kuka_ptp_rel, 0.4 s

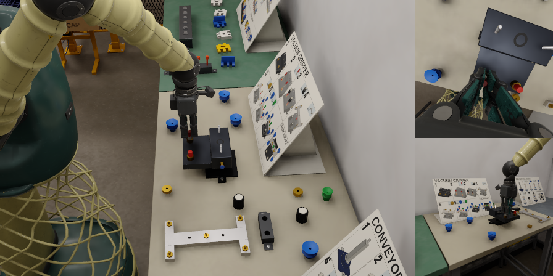R joints 144 11 37 123 -46 -41 58, 566 -8 113, 0 0 -100, 12 -99 0, 7. Torso joints 593. Camera 728 -1095 1017, -7 76 -65, 100 7 -3

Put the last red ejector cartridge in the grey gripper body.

PTP_REL {A1 -1.14, A2 -0.13, A3 -0.19, A4 0.14, A5 -1.60, A6 0.79, A7 1.21}
GRIP(0.0)
SET_torso({t1 1.2})
